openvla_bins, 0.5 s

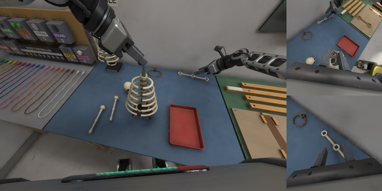R 366 -160 631, -42 7 91, 76 -51 39, 46. L -6 -115 292, 61 30 73, 31 76 -57, 25. Base. Head -4 53. Camera 471, 0 -60 -80

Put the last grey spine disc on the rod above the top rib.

130 127 130 128 128 128 106 133 129 129 128 128 128 0 128 128 128 128 128
